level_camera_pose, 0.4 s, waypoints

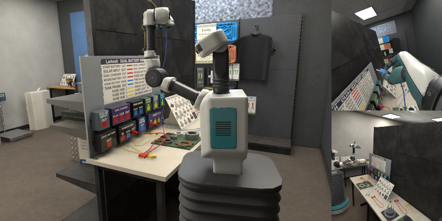R -30 -177 1489, -42 42 80, 68 -44 58, 1, tips 16 37 124, 16 60 125, 7 46 63, -10 43 56, -22 42 51. Base. Camera 1453, 0 21 98, 100 2 0
R492456622458542580568456558001t500500500i500500500m500500500r500500500l500500500 B500500500

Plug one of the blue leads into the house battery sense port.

R492469622459543580568456559000t503522491i504477490
